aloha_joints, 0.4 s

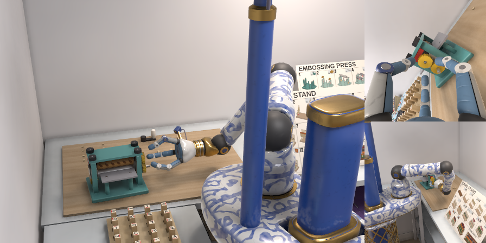R joints 46 79 37 111 61 55 11, 469 174 110, 19 98 0, 0 0 -100, 47, tips 0 -32 147, 27 16 147, -27 15 147. Torso joints 577. Base. Camera -883 790 935, 80 -43 -43, -48 -88 -1
[0.809, 1.380, 0.647, 1.938, 1.072, 0.955, 0.198, 0.33, 0.000, -0.032, 0.147, 0.027, 0.016, 0.147, -0.027, 0.015, 0.147, 0.577, 0.000, 0.000, 0.000]

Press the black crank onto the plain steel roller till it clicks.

[0.808, 1.380, 0.647, 1.938, 1.072, 0.955, 0.198, 0.26, 0.000, -0.027, 0.147, 0.023, 0.013, 0.147, -0.023, 0.013, 0.147, 0.577, 0.000, 0.000, 0.000]
